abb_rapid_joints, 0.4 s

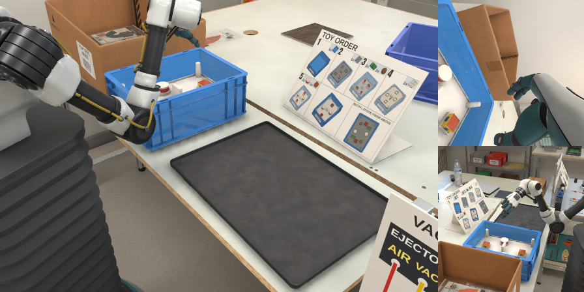R joints 35 2 118 41 -96 -62, 562 -125 302, 67 6 -74, 19 95 24, 69, tips 15 5 125, 24 89 126, 6 89 125, -10 40 66, -22 39 59. Torso joints 452. Base. Camera -377 -890 746, 67 46 -58, 56 -83 -1
MoveAbsJ [35.2,2.3,118.3,40.7,-95.8,-61.6], vmax, fine, tool0;
g_MoveTo 68.8;
Set_thumb [14.6,4.9,124.7];
Set_index [24.2,88.8,125.8];
Set_middle [6.1,88.6,125.3];
Set_ring [-9.7,39.9,65.9];
Set_little [-21.7,38.5,59.2];
Set_torso [451.6];
Set_base [0.0,0.0,0.0];

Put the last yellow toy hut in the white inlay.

Stop;
